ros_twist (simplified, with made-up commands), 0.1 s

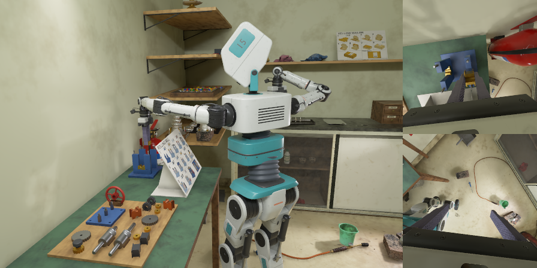R 300 -400 339, 0 0 -100, 0 -100 0, 128. L 615 387 182, 0 0 -100, 75 -66 0, 27. Base. Camera -1046 962 659, 84 -49 -24, -51 -86 -2

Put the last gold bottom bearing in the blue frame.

right_twist: {linear: {x: 0.000, y: 0.000, z: 0.000}, angular: {x: 0.00, y: 0.00, z: 0.00}}
right_gripper: {position: 0.128}
left_twist: {linear: {x: -0.004, y: 0.004, z: -0.069}, angular: {x: 0.00, y: 0.00, z: 0.00}}
left_gripper: {position: 0.000}
cmd_vel: {linear: {x: 0.000, y: 0.000}, angular: {z: 0.00}}
